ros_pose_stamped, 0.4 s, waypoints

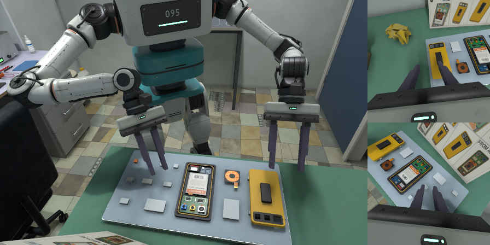R 488 -181 76, 55 8 -83, 13 -99 0, 28. L 627 140 92, 53 -31 -79, -51 -86 0, 62. Base. Camera 931 -235 585, -74 24 -62, 34 94 -6
right_pose: {position: {x: 0.4878, y: -0.1807, z: 0.0765}, orientation: {x: -0.955, y: -0.064, z: -0.288, w: 0.020}}
right_gripper: {position: 0.0276}
left_pose: {position: {x: 0.6268, y: 0.1400, z: 0.0921}, orientation: {x: 0.911, y: -0.251, z: 0.316, w: 0.085}}
left_gripper: {position: 0.0620}
base: {forward: 0.0000, left: 0.0000, turn_left: 0.000}

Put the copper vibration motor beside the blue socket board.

right_pose: {position: {x: 0.4207, y: -0.2183, z: 0.0710}, orientation: {x: -0.949, y: 0.147, z: -0.275, w: -0.041}}
left_pose: {position: {x: 0.6267, y: 0.1398, z: 0.0920}, orientation: {x: 0.911, y: -0.251, z: 0.316, w: 0.085}}
